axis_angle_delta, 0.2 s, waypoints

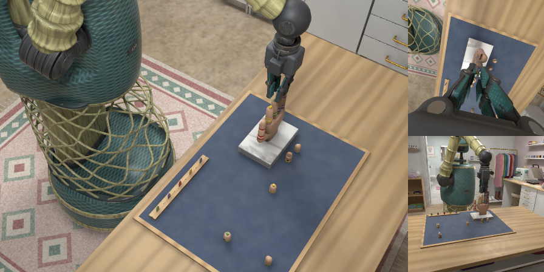R 706 -93 225, 0 -2 -100, 99 -17 0, 13. Camera 912 -982 1168, -26 56 -79, 90 43 1

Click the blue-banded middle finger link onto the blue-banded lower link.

position: 0.3 -0.8 1.0; rotation: 0.01 -0.01 -1.00 1.0; gripper: 1.3
